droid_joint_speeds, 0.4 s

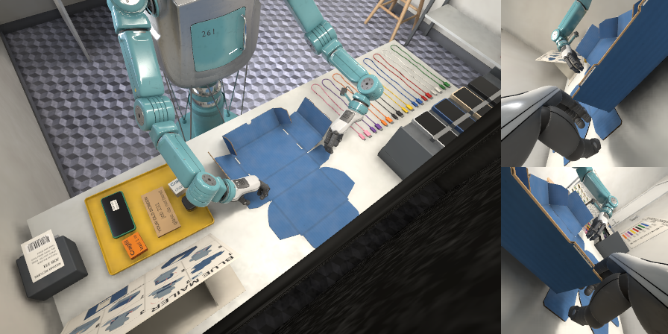R joints 53 15 -14 53 70 -79 -90, 614 -168 40, 22 22 -95, 7 97 24, 30, tips 15 24 124, 21 69 125, 4 69 125. L joints 48 22 -22 65 77 -71 -80, 601 174 41, 24 -20 -95, -15 96 -24, 30, tips 15 -25 124, 21 -70 126, 4 -70 126. Torso joints 265. Base. Camera 892 -429 890, -38 32 -87, 56 83 6

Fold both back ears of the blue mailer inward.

[0.02, 0.00, 0.01, -0.10, 0.01, 0.01, -0.08, 0.68, 0.000, 0.000, 0.000, 0.000, 0.000, 0.000, 0.000, 0.000, 0.000, -0.01, -0.03, -0.01, -0.04, -0.01, 0.04, -0.03, 0.69, 0.000, 0.000, 0.000, 0.000, 0.000, 0.000, 0.000, 0.000, 0.000, 0.000, 0.000, 0.000, 0.000]
